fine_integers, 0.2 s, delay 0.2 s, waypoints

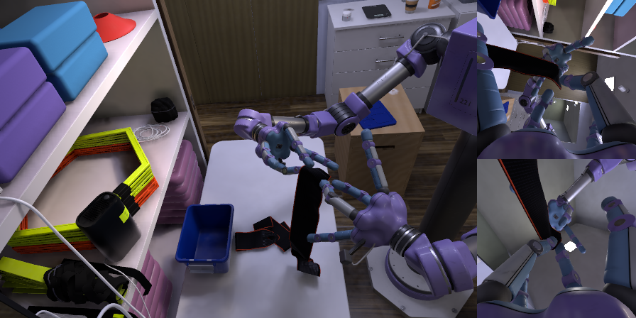R 696 -134 536, 0 100 9, -57 -7 82, 0, tips 0 -12 182, 116 0 177, 2 6 182, -115 0 177. L 695 -39 539, 0 -100 -5, 82 -3 58, 26, tips 0 23 179, 146 0 157, 0 -23 178, -144 0 160. Camera 1078 303 1140, -30 -66 -69, -83 54 -15
69550,-13361,53622,-5549,17831,19497,0,0,-1164,18237,11551,-1,17695,181,628,18205,-11513,-3,17710,69548,-3913,53880,14869,7706,-7274,2565,0,2265,17884,14599,0,15745,-7,-2260,17837,-14359,-4,15977

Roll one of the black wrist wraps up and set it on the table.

69521,-13382,53599,-5379,17809,19526,0,0,387,17379,11514,-1,17711,19,-1074,17325,-11625,-1,17646,69591,-5844,53865,14854,7773,-7303,2031,0,1765,17884,14604,0,15740,-7,-1860,17838,-14559,-4,15777
